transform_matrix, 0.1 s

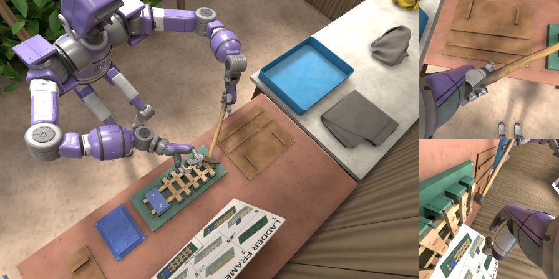R 721 -79 920, 93 -26 -25, 28 96 5, 6, tips 17 32 106, 18 62 108, 6 44 74, -10 40 66. L 560 238 848, -44 -50 -75, -71 -32 63, 0, tips 64 -97 78, 22 -39 63, 6 -41 53, -12 -40 47. Base. Camera 890 -285 1770, -23 36 -90, 74 67 8
right matrix: -0.232 0.278 0.932 0.721 0.113 0.960 -0.258 -0.079 -0.966 0.045 -0.254 0.920; gripper: 0.006; thumb: 0.017 0.032 0.106; index: 0.018 0.062 0.108; middle: 0.006 0.044 0.074; ring: -0.010 0.040 0.066
left matrix: 0.550 -0.709 -0.441 0.560 -0.807 -0.316 -0.499 0.238 0.214 0.630 -0.746 0.848; gripper: 0.000; thumb: 0.064 -0.097 0.078; index: 0.022 -0.039 0.063; middle: 0.006 -0.041 0.053; ring: -0.012 -0.040 0.047
base: 0.000 0.000 0.000

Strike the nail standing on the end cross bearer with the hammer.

right matrix: -0.299 0.403 0.865 0.732 0.161 0.915 -0.371 -0.105 -0.941 0.028 -0.338 0.916; gripper: 0.007; thumb: 0.017 0.031 0.106; index: 0.018 0.063 0.108; middle: 0.006 0.044 0.073; ring: -0.010 0.040 0.065
left matrix: 0.547 -0.718 -0.431 0.561 -0.802 -0.301 -0.517 0.237 0.241 0.628 -0.740 0.863; thumb: 0.064 -0.096 0.079; index: 0.022 -0.039 0.058; middle: 0.005 -0.045 0.052; ring: -0.012 -0.042 0.046
